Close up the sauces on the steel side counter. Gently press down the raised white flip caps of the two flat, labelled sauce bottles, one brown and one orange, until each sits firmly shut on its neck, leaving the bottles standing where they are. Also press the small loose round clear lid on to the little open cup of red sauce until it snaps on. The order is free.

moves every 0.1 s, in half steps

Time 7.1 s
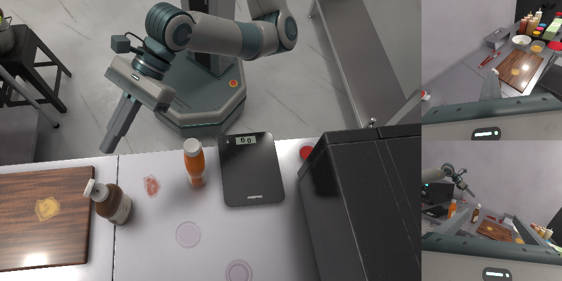C565 R377614418524507403405480475128e368669542 L440637312446555436423500564000e535645397

L403536456496512502500
L425538458
L453532469498504502500
L470526479
hold
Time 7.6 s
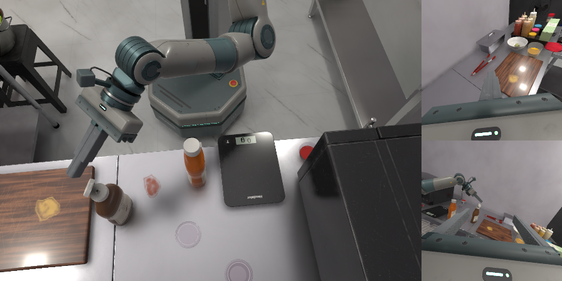C565 R377614418524507403405480475128e368669542 L425644303442553439427500569000e522646394

hold
hold
hold
L506508500
L514518498
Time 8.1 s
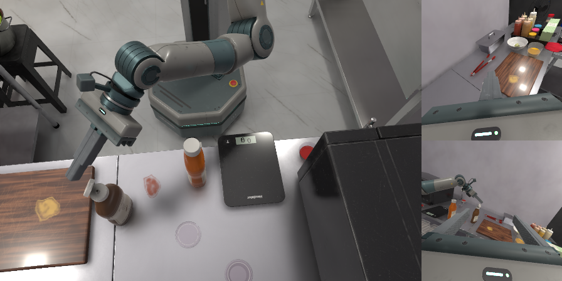C565 R377614418524507403405480475128e368669543 L424646302442553439427500569000e522646394

L522528496
L526528497
L528528497
L528528497
L522530492
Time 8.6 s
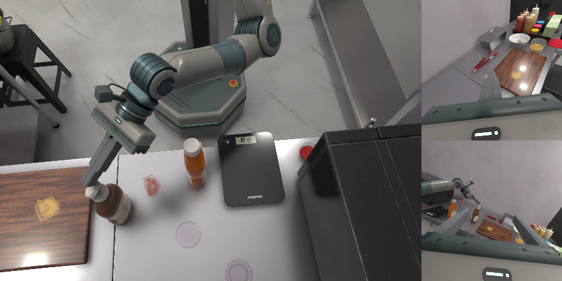C565 R377614418524507403405480475128e368669543 L430653301442553439427500569000e527648397

L516532488
L508534490
L502532494
L498528498
L498532500
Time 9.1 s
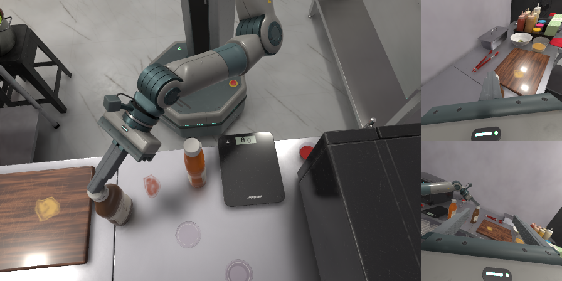C565 R377614418524507403405480475128e368669543 L431657299441551438428500569000e528649398

L498534500
hold
hold
hold
hold
L504536504
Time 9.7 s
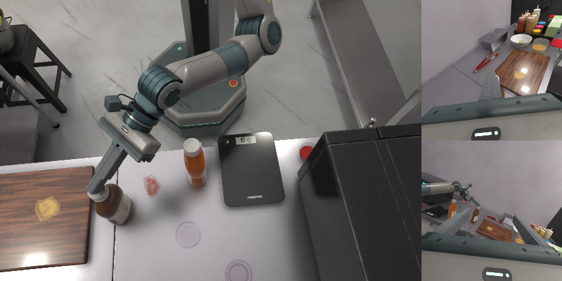C565 R377614418524507403405480475128e368669543 L431657298440549437427500569000e527649399

L502540504
L502542504
L502542504
hold
hold
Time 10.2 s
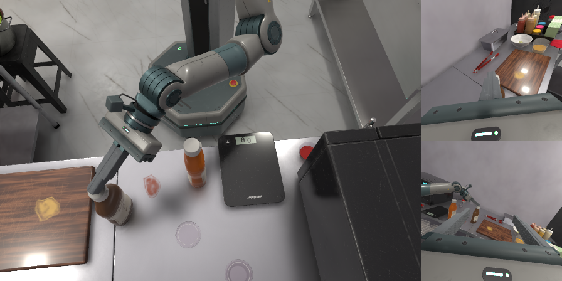C565 R377614419524507403405480475128e368669542 L431657298440549436427501569000e528650399

hold
L500516504
L502488504508500492510
L508448500508500492508
L518408496504500496525
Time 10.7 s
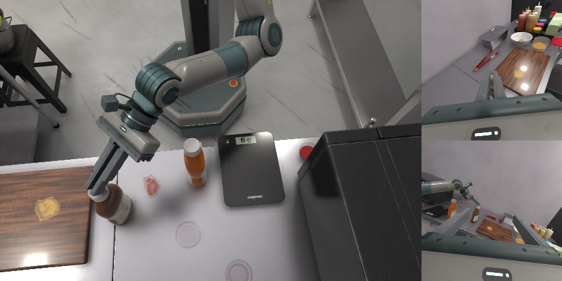C565 R377614417524507403405480475128e368669542 L431654298442553438427500569006e527648397

L548394489502504498500
L576416484502510498532
L603448474502514498500e578442480
L613474466502518498517e582446490
R500500500 L617494465502520498500e580450496
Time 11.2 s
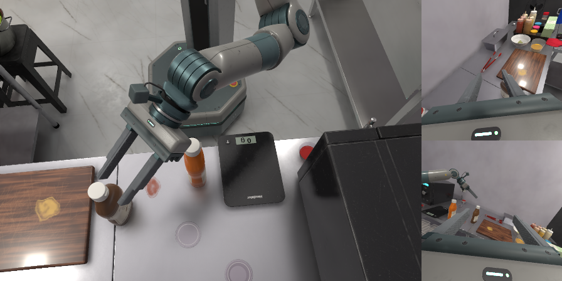C565 R378614418524507403405480475128e368669543 L450640293437554444434500575059e541636391

L615504465502522498513e572452498
L611526468502520496500e556464501
L601546472502518498507e536480505
L585576478502514498500e516502510
L564596481500512498503
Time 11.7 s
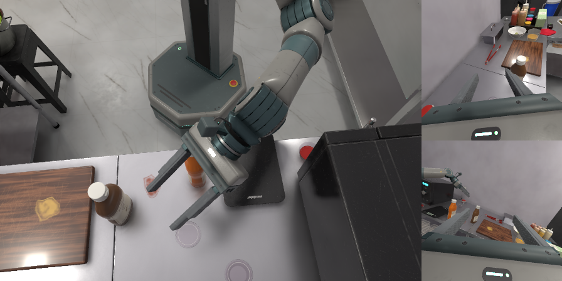C565 R377614418524507403405480475128e368669542 L472649286431556455445499583082e553629392

L546614487
L530620493500504498500
L518624498500502498500
L510626502
L504626502e448542511
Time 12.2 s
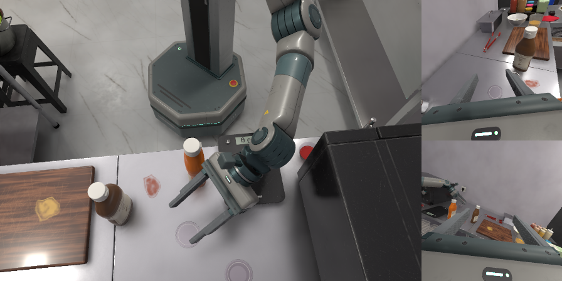C565 R377614418524507403405480475128e368669542 L478676284430557457448500585082e548636395

L502624502e442540507
L500610502
L500592502
L500562502
L500540504
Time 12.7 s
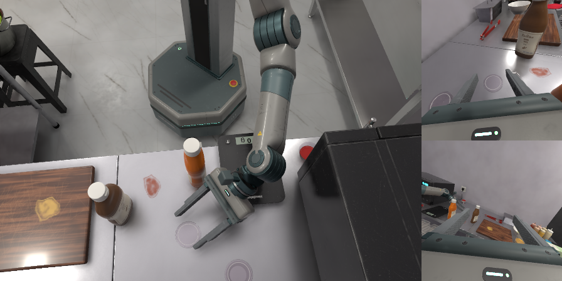C565 R377614418524507403405480475128e368669543 L478698284430557457448500585082e538643396

L500518504
hold
hold
L500498502
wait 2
L496508500
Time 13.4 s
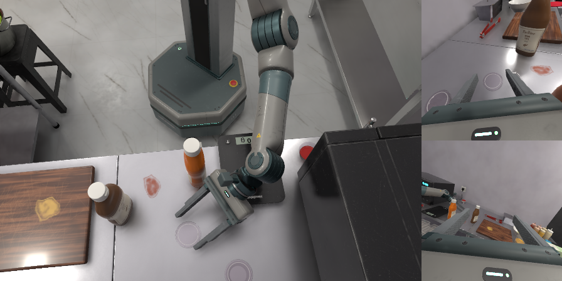C565 R377614418524507403405480475128e368669543 L478700284430557457447500585082e537643396

L492520498
L490530496
L490532496500500500497
L494526498
L496520500
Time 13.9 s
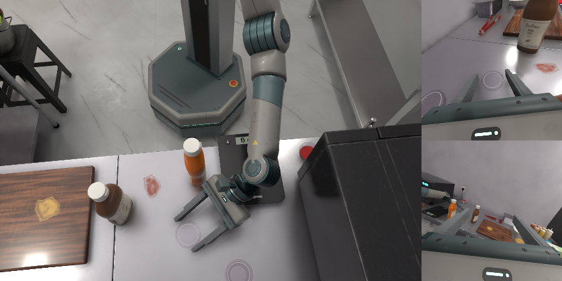C565 R377614418524507403405480475128e368669543 L476706283430557457448500585079e531643393

L498512502500500500497
L500506502
hold
hold
hold
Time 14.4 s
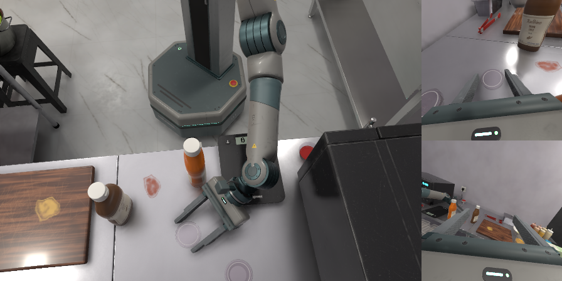C565 R377614418524507403405480475128e368669543 L476708282430557457448500585076e529642392

L500496504500500500497
hold
L500496504500500500497
hold
L500496502500500500497
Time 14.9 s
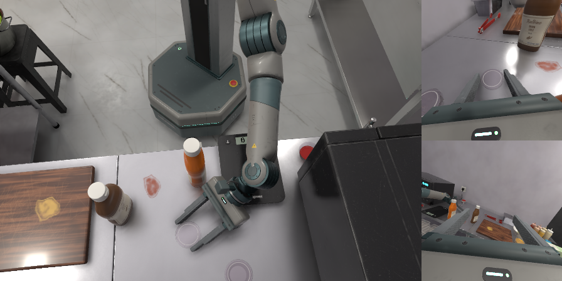C565 R377614418524507403405480475128e368669543 L476708283430557457448500585070e529642392

hold
L500496504498500500497
hold
hold
hold
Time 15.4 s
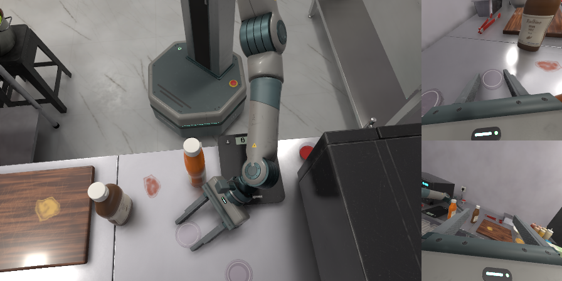C565 R377614418524507403405480475128e368669543 L476708283430557457448500585069e529643393

hold
hold
hold
L498496502
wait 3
L502468504500498500500
L506440506500496500500
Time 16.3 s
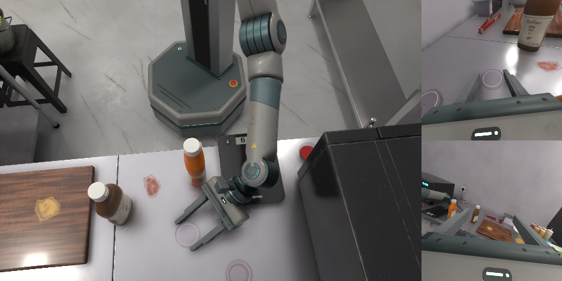C565 R377614418524507403405480475128e368669543 L476707282430557457447500585069e530643393

L522414514500488498500e577512536
L535408525500482500500
L555414539500474500500
L575432560500470502500
L588452578500470502500e624504597
